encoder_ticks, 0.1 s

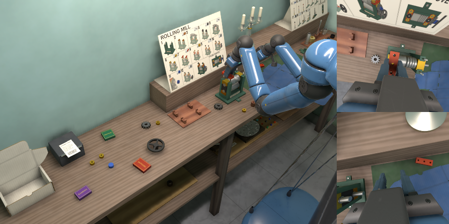R joints 3 20 99 2 -87 -3, 650 -240 110, 52 1 -85, 1 -100 0, 40. L joints -22 32 96 -7 -111 18, 609 27 174, 30 0 -95, 0 -100 0, 23. Torso joints 696. Base. Camera -320 1221 1224, 57 -48 -67, -64 -77 1
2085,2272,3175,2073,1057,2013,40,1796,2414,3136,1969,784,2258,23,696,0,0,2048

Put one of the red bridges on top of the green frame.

2148,2285,3109,2105,1118,1951,40,1794,2416,3135,1966,777,2258,0,696,0,0,2048
